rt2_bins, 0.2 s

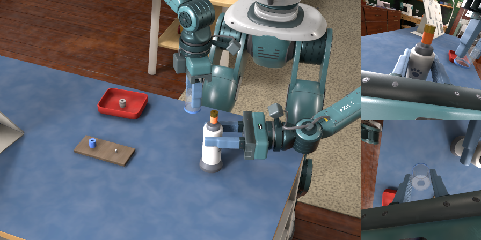R 483 -107 111, 1 0 -100, 87 50 1, 37. L 579 -44 91, 26 -97 -1, -97 -26 0, 40. Camera 1569 158 913, -76 -21 -61, -27 96 2

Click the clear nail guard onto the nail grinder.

0 138 135 163 128 128 128 254 128 128 128 128 128 128 253
